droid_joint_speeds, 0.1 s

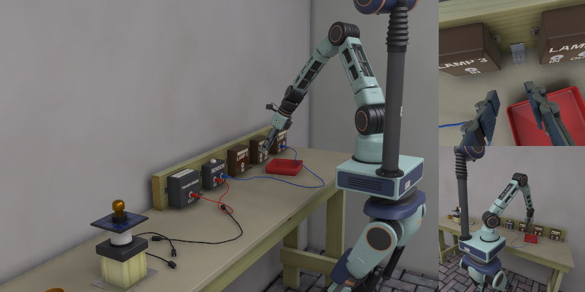R joints 36 31 18 112 25 15 -57, 581 -134 121, 46 10 -88, 21 -98 0, 41. Torso joints 375. Base. Camera -610 1681 704, 61 -75 -26, -78 -62 -3

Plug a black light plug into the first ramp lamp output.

[-0.38, -0.20, 0.06, 0.35, 0.05, -0.23, 0.27, 0.70, 0.000, 0.000, 0.000, 0.00]
